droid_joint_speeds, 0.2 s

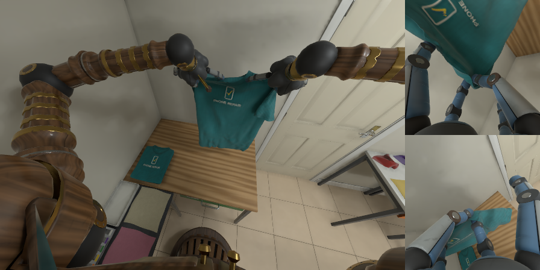R joints 58 111 -82 127 59 -70 -97, 745 -200 1567, 79 -1 -61, -61 1 -79, 0, tips 0 -10 182, 115 0 177, 0 7 182, -116 0 177. L joints 48 96 -75 126 53 -86 76, 750 154 1566, 79 -1 -62, -62 1 -79, 0, tips 0 10 178, 116 0 177, 8 -8 180, -116 0 177. Torso joints 634. Base. Head 11 49. Camera 113 14 1876, 64 12 -76, 18 -98 0

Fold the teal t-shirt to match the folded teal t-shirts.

[-0.12, -0.33, 0.04, -0.15, -0.20, -0.16, -0.20, 1.00, 0.000, 0.000, 0.000, 0.000, 0.000, 0.000, 0.000, 0.000, 0.000, 0.000, 0.000, 0.000, -0.04, -0.04, -0.09, -0.15, -0.13, 0.11, -0.07, 1.00, 0.000, 0.000, 0.000, 0.000, 0.000, 0.000, 0.000, 0.000, 0.000, 0.000, 0.000, 0.000, 0.002, -0.002, 0.000, 0.00, 0.00, 0.00]
